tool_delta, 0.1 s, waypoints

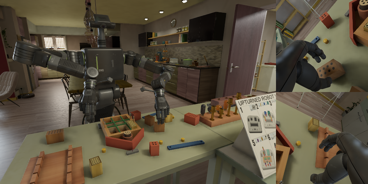R -232 310 692, -1 100 0, 8 0 -100, 66, tips 15 6 125, 24 87 126, 6 87 126, -10 40 66, -21 40 59. L 120 389 806, 0 100 0, -10 0 100, 46, tips 16 -17 125, 24 -78 126, 6 -78 125, -10 -40 66, -22 -39 59. Base. Camera 462, 0 26 97, 100 1 0

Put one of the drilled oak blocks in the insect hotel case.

R500500500500500500499t500500500i500500500m500500500l499500500 L499500520500500500487t499495500i500509500m500508500r500500500l500500500 B500500500
